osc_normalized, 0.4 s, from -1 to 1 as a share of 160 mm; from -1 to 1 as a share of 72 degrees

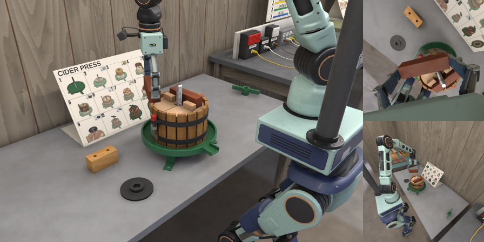R 422 286 271, 0 1 -100, 87 -50 0, 129. Base. Camera -310 859 671, 63 -61 -49, -69 -72 1

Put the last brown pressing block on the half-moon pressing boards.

[-0.073, -0.374, -0.132, 0.000, 0.004, 0.361, -0.74, 0.000, 0.000, 0.000]
